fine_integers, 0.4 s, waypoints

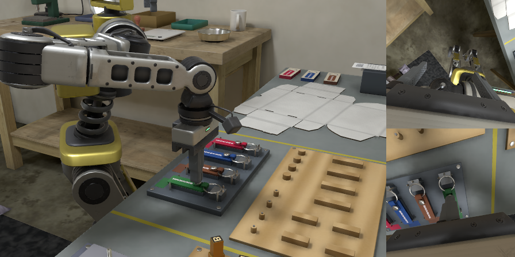R 147 -452 44, 0 0 -100, -68 -74 0, 0. L 180 214 303, 0 0 -100, 0 -100 0, 110. Base. Camera -52 -1162 457, 24 89 -39, 96 -26 0
14741,-45239,4412,-29265,11411,-21,0,17992,21392,30318,31415,4,1,11000,0,0,0

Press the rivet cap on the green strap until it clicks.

15127,-45345,4812,-29224,11400,196,2300,18014,21437,30249,31415,2,-2,11000,13,-7,-3
